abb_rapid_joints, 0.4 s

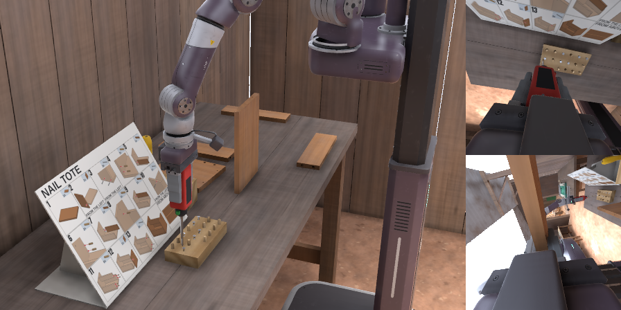R joints 30 17 48 77 -114 -107 124, 411 -167 1338, 1 100 -1, 0 -1 -100, 20. L joints 55 57 32 63 0 28 -56, 322 561 958, 0 0 -100, -1 -100 0, 46. Torso joints 923. Base. Camera -262 1746 1663, 32 -85 -42, -93 -36 0
T_ROB_R: MoveAbsJ [30.3,17.5,47.9,76.5,-114.4,-107.4,124.4], vmax, fine, tool0;
T_ROB_R: g_MoveTo 20.3;
T_ROB_L: MoveAbsJ [55.0,56.5,31.9,62.9,0.2,28.4,-55.8], vmax, fine, tool0;
T_ROB_L: g_MoveTo 46.1;
Set_torso [922.8];
Set_base [0.0,0.0,0.0];

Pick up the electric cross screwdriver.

T_ROB_R: MoveAbsJ [30.3,17.6,48.0,76.5,-114.2,-107.7,123.9], vmax, fine, tool0;
T_ROB_R: g_MoveTo 0.0;
T_ROB_L: MoveAbsJ [54.9,56.0,32.3,63.4,0.3,28.0,-55.7], vmax, fine, tool0;
T_ROB_L: g_MoveTo 36.1;
Set_base [0.0,-0.1,0.0];
